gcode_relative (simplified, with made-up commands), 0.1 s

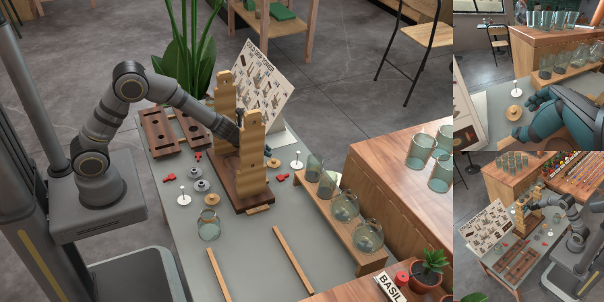R 596 1 120, 33 56 -76, 67 -71 -23, 42, tips 13 12 104, 17 67 106, 3 67 105. Base. Camera 169 -904 1011, 24 70 -67, 94 -34 -3

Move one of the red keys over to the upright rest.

G91 G1 X5.2 Y-5.6 Z-2.3 A-1.8 B1.5 C-2.6 S42.7
